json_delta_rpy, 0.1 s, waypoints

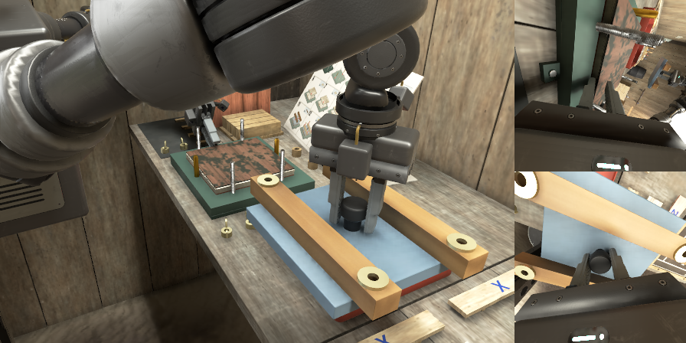R 413 -429 188, 0 1 -100, 55 -84 -1, 33. L 491 188 26, -3 -87 -50, -2 -50 87, 19. Base. Camera 94 -754 488, 43 77 -47, 87 -49 0

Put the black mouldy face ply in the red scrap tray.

{"right": {"position": {"x": -3.0, "y": -13.8, "z": 5.8}, "rotation": {"roll": -0.4, "pitch": -0.3, "yaw": 0.4}, "grip": 0.00}, "left": {"position": {"x": -1.3, "y": -5.0, "z": 0.8}, "rotation": {"roll": 0.3, "pitch": -0.4, "yaw": 0.1}}, "base": {"forward": -0.2, "left": 0.0, "turn_left": 0.0}}
